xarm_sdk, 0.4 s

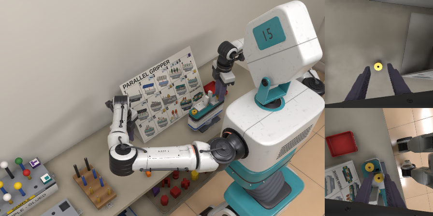R 360 -87 1004, 0 0 -100, -94 34 0, 30. L 462 360 898, 0 0 -100, 33 -94 1, 46. Base. Camera -320 747 2070, 54 -40 -74, -60 -80 0
right.set_servo_cartesian([360.0, -87.0, 1004.3, 179.8, 0.2, -109.8])
right.set_gripper_position(196)
left.set_servo_cartesian([461.6, 360.0, 898.2, 179.6, -0.2, 19.5])
left.set_gripper_position(307)
base.move(0.0, 0.0, 0.0)

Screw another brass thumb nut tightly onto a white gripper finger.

right.set_servo_cartesian([359.6, -87.1, 1004.3, 179.8, 0.2, -110.0])
right.set_gripper_position(0)
left.set_servo_cartesian([461.6, 360.1, 898.2, 179.6, -0.2, 19.5])
